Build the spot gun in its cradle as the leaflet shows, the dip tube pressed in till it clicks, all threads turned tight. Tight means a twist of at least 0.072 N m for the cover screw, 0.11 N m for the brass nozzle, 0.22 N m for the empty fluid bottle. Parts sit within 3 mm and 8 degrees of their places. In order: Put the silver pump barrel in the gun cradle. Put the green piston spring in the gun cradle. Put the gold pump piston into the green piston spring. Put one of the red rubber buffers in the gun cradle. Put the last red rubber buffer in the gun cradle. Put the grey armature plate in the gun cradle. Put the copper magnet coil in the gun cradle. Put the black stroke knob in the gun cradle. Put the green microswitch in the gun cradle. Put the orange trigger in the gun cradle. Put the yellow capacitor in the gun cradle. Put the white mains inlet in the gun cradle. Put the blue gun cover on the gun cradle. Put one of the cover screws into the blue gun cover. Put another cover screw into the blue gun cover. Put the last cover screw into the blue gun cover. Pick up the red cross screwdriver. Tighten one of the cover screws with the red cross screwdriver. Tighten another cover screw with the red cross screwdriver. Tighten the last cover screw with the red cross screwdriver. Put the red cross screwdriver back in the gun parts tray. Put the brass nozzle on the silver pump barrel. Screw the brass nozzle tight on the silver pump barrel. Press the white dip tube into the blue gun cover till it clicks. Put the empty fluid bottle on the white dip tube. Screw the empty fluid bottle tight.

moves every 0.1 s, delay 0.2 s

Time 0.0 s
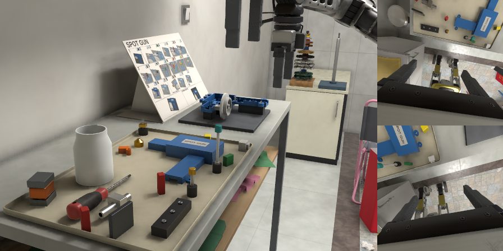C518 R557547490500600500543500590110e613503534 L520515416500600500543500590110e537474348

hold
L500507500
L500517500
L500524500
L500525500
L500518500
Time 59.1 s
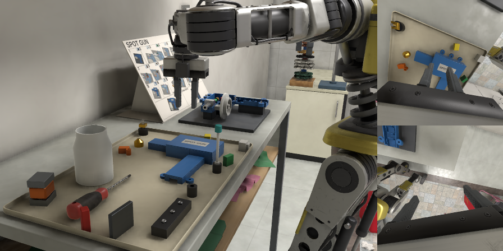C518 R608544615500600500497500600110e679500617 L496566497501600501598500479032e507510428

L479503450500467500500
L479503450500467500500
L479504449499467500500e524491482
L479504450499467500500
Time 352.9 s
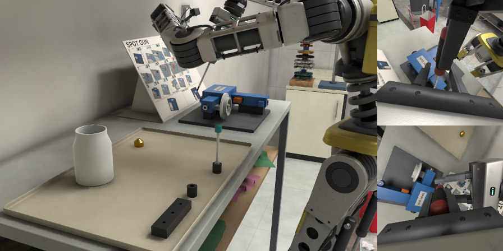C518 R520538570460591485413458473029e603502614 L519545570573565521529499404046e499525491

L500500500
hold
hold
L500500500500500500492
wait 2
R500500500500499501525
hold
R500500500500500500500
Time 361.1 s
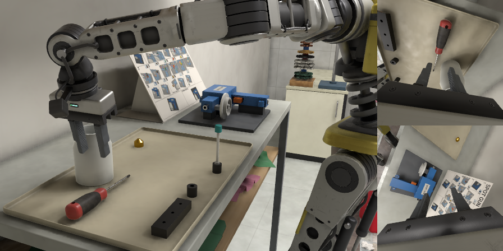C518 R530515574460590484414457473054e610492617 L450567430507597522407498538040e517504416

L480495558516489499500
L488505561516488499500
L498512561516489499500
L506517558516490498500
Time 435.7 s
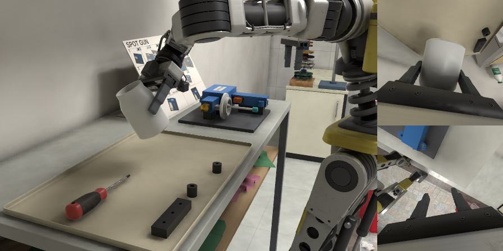C518 R595556601500600500469500595054e663504624 L473560469462571441560471426082e504504432

L556488541514512475500
L556489542515513476500
L557490542516514476500
L557493543518515477500e495492513
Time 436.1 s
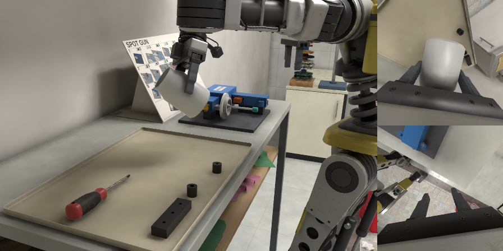C518 R595556601500600500469500595054e663505624 L497553486484591461533467411082e502501436

L558495543519516479500
L558496544521516480500
L558499544522515481500
L557503543524515483500
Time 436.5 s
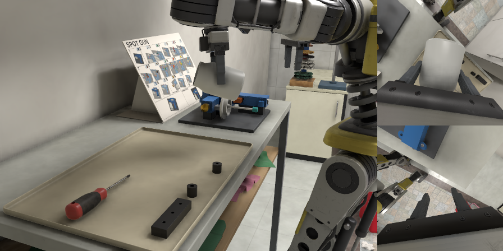C518 R595556601500600500469500595054e663505624 L522550504510599486502486401082e500498442

L557507543525515484500
L555514542525514486500
L552521540525512488500
L547531536523510490500
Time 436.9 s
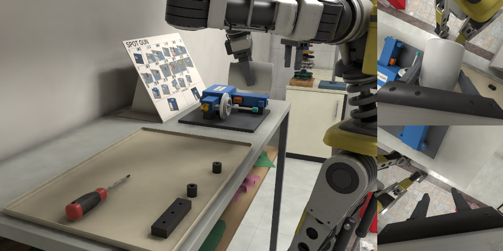C518 R595556601500600500469500595054e663505624 L547551523534593514479522405082e497501450

L540540531520509492500
L530547523515506494500e501536521
L521551515511504496500
L511543507506502498500
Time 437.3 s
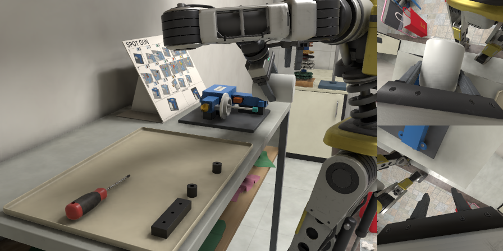C518 R595556601500600500469500595054e663505624 L567564538551578535470555422082e494514462

L503531503503500499500
L491516506
L481505509
L475501510
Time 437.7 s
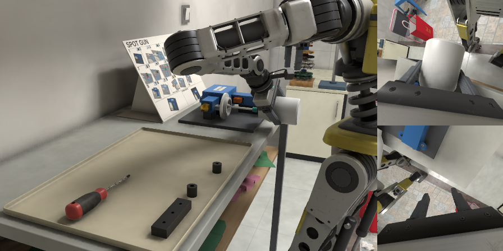C518 R595556601500600500469500595054e663505624 L572582542556572542469564430082e496526465

L474500511
L474500511
L474500511
L478500509
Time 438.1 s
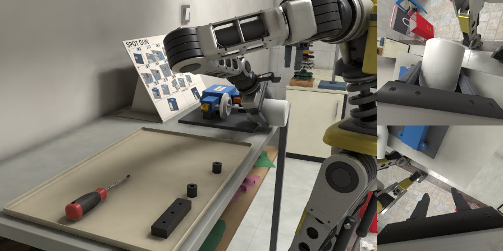C518 R595556601500600500469500595054e663505624 L563583547556572542470565430082e496523465

L483500507
L489500505
L494500503
L497500501
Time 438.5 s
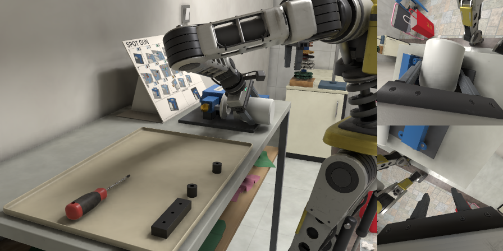C518 R595556601500600500469500595054e663505624 L553583551556572542470565430082e496523464

L498500501
hold
hold
hold
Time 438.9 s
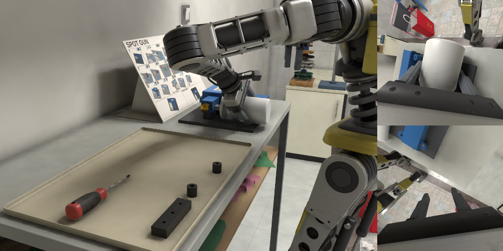C518 R595556601500600500469500595054e663505624 L551584552556572542470565430082e496523464

L499499499500501500500
L498498499500502500500
L497498500499502499500
L497498501
L496499501500501500500
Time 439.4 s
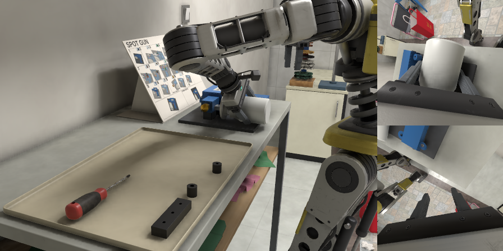C518 R595556601500600500469500595054e663505624 L550583552556572541469564430082e496523464

L495500501
L495500502
L495500502
hold
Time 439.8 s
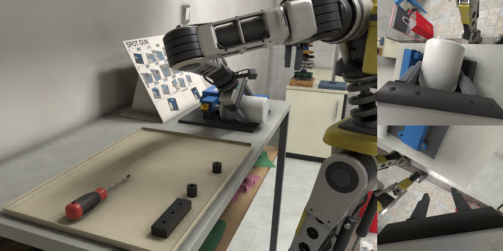C518 R595556601500600500469500595054e663505624 L549583552557572540468564430082e496523464

L499500501
hold
L500499500
hold
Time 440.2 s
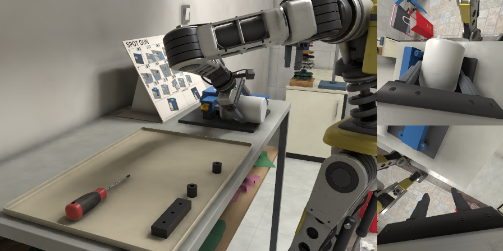C518 R595556601500600500469500595054e663505624 L547583553557572540468564430082e496523465

L499500500e499496501
L498500501
L497500502
L497500501499500500500
L498500500493500503500
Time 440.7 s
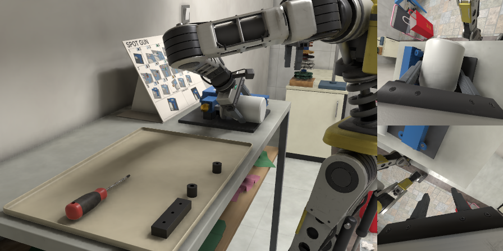C518 R595556601500600500469500595054e663504624 L547583553557572540468564430082e495522465

L498501500486500506500
L498501499478500510500
L497501498472500513500
L497501498470500514500e505478556
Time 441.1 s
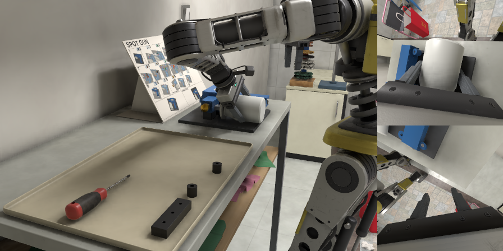C518 R595556601500600500469500595054e663504624 L546583553554578532465555424082e495520470

L497501498469500514500
L497501497469501514500
L497500497469501514500e524491558
L497500497468501514500
